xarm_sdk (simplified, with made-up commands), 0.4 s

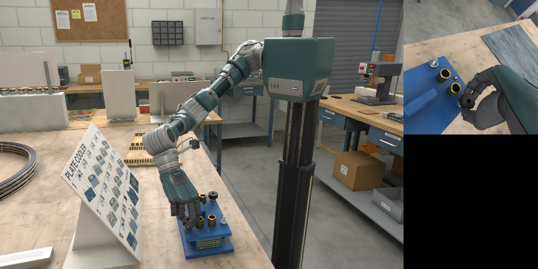R 613 43 88, 1 0 -100, 17 99 1, 20, tips 13 30 124, 24 66 125, 6 64 125, -9 40 60, -21 40 55. Base. Camera 1042 529 545, -67 -67 -32, -71 71 0
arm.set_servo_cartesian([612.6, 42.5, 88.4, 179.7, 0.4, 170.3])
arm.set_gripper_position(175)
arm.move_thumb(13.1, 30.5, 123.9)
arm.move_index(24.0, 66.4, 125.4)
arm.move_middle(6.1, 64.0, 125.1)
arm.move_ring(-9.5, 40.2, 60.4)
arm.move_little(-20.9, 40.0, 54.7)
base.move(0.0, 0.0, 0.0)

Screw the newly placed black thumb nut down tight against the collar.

arm.set_servo_cartesian([609.7, 42.4, 90.0, 179.9, 0.2, 124.0])
arm.set_gripper_position(49)
arm.move_thumb(17.3, 42.6, 121.0)
arm.move_index(22.9, 59.7, 123.5)
arm.move_middle(5.8, 58.2, 123.1)
arm.move_ring(-9.4, 41.1, 56.8)
arm.move_little(-21.1, 40.8, 52.2)
